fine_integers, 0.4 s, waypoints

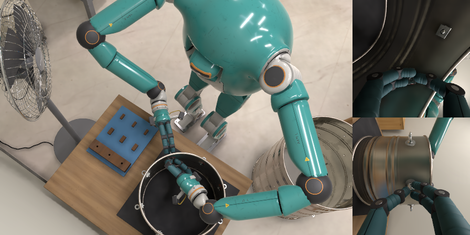R 422 134 137, 50 86 0, -4 2 100, 0, tips 0 -10 146, 12 9 147, -12 5 146. L 442 165 131, -14 -90 -41, 39 -43 81, 3, tips 0 13 130, 12 0 127, -12 -13 131. Base. Camera 644 344 1253, -27 -24 -93, -74 68 4
42239,13361,13681,4735,19177,19023,0,0,-1033,14575,1152,855,14695,-1151,484,14640,44171,16460,13068,19896,3181,-3943,279,0,1331,13042,1152,-19,12710,-1152,-1297,13141,0,0,0

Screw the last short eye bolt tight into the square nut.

41944,13632,13281,14787,18682,23564,0,0,415,13971,1151,-310,14160,-1151,-430,14183,44094,16372,13093,19887,3179,-3944,0,0,393,12407,1152,-80,12694,-1151,-89,12534,-5,-3,1
